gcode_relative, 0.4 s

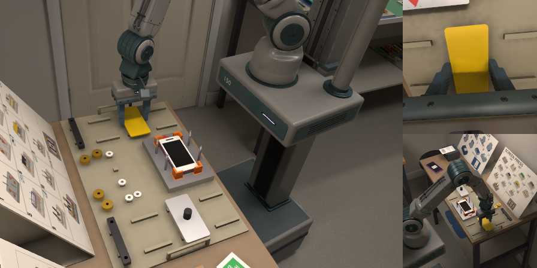R 490 -67 31, 0 0 -100, 99 -11 0, 57. Base. Camera 878 689 746, -49 -57 -66, -83 54 14

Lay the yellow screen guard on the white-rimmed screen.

G91 G1 X-4.9 Y25.0 Z54.6 A0.0 B0.0 C0.0 S54.4
